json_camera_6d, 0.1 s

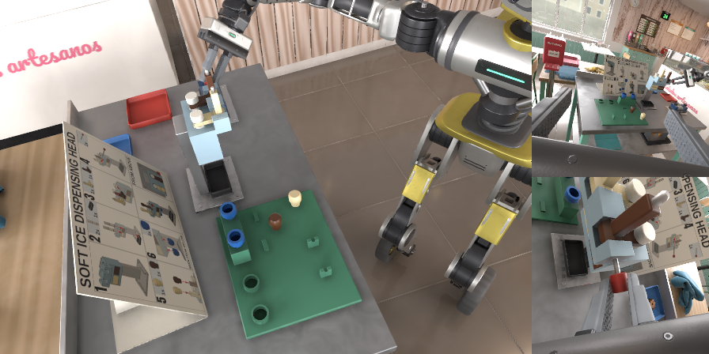R -128 -223 941, -39 91 14, -75 -23 -62, 18. L 561 23 468, -98 4 19, 7 -83 55, 110. Camera 833, -11 -62 -78
{"right": {"position": [-0.128, -0.223, 0.941], "rotation": [0.533, 0.351, -0.770, -0.748, -0.229, -0.623], "gripper": 0.018}, "left": {"position": [0.561, 0.023, 0.468], "rotation": [-0.180, -0.554, -0.813, 0.072, -0.831, 0.551], "gripper": 0.110}}

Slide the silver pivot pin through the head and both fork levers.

{"right": {"position": [-0.124, -0.212, 0.932], "rotation": [0.534, 0.350, -0.770, -0.748, -0.229, -0.623], "gripper": 0.000}, "left": {"position": [0.561, 0.023, 0.468], "rotation": [-0.180, -0.554, -0.813, 0.070, -0.831, 0.551], "gripper": 0.110}}
